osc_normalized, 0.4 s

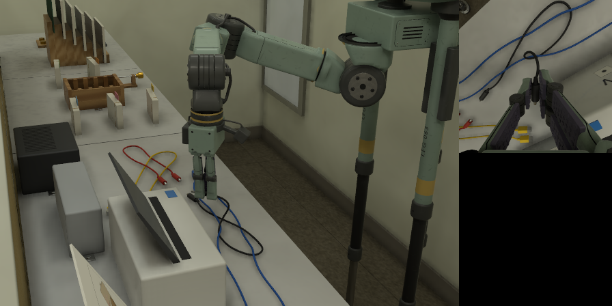R 692 189 103, 0 0 -100, 56 83 0, 10. Base. Camera 1047 1262 666, -32 -86 -39, -94 35 1

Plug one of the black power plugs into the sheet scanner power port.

[-0.042, 0.390, -0.037, -0.002, -0.005, 0.455, 1.00, 0.000, 0.000, 0.000]
